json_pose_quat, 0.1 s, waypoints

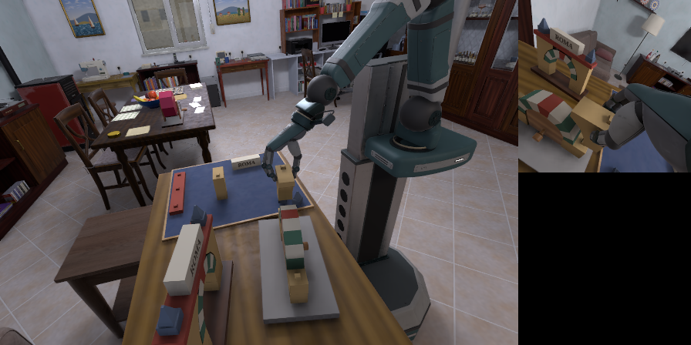R 150 -490 218, 25 -5 -97, -20 -98 0, 34, tips 15 22 124, 21 71 125, 4 71 125. Base. Camera 695 -662 589, -83 16 -53, 25 97 -9
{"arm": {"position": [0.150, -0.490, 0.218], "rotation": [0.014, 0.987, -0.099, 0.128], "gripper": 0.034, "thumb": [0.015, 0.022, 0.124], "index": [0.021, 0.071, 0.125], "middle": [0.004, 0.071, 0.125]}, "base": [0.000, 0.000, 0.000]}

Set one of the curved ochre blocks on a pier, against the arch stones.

{"arm": {"position": [0.153, -0.492, 0.207], "rotation": [0.004, 0.991, -0.080, 0.109], "gripper": 0.020, "thumb": [0.017, 0.047, 0.116], "index": [0.020, 0.053, 0.120], "middle": [0.004, 0.063, 0.122]}, "base": [0.001, 0.000, 0.001]}
